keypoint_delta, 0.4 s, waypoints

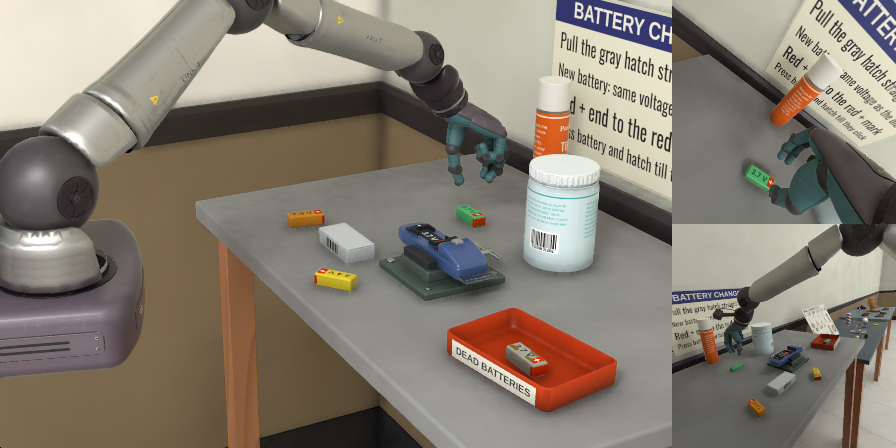R 216 582 1669, 0 100 0, 91 0 42, 36, tips 14 21 124, 23 72 125, 7 72 125, -10 40 66, -21 39 60. Base. Camera 1633, 0 37 93, 100 1 0

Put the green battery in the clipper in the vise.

R497552506504500500495501497t500500500i500500500m500500500r500500499l500500500 B501501500
